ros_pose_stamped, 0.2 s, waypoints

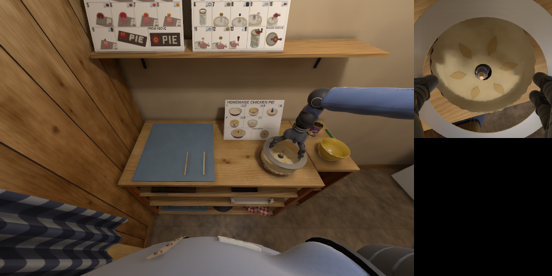R 643 -482 145, 0 0 -100, -39 -92 0, 142, tips 0 -79 178, 15 85 178, -15 85 178. Base. Head 0 49. Camera 134 -9 840, 66 0 -75, 0 -100 -1
pose: {position: {x: 0.6427, y: -0.4815, z: 0.1446}, orientation: {x: -0.980, y: 0.200, z: 0.001, w: 0.000}}
gripper: {position: 0.1415}
thumb: {thumb_x: 0.0000, thumb_y: -0.0792, thumb_z: 0.1778}
index: {index_x: 0.0152, index_y: 0.0847, index_z: 0.1784}
middle: {middle_x: -0.0152, middle_y: 0.0849, middle_z: 0.1783}
base: {forward: 0.0000, left: 0.0000, turn_left: 0.000}
head: {pan: 0.000, tilt: 0.848}

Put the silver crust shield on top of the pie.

pose: {position: {x: 0.6438, y: -0.4786, z: 0.1279}, orientation: {x: -0.980, y: 0.200, z: 0.001, w: 0.000}}
gripper: {position: 0.1523}
thumb: {thumb_x: 0.0000, thumb_y: -0.1135, thumb_z: 0.1626}
index: {index_x: 0.0152, index_y: 0.1147, index_z: 0.1645}
middle: {middle_x: -0.0152, middle_y: 0.1109, middle_z: 0.1663}
base: {forward: 0.0000, left: -0.0001, turn_left: 0.000}
head: {pan: 0.001, tilt: 0.847}
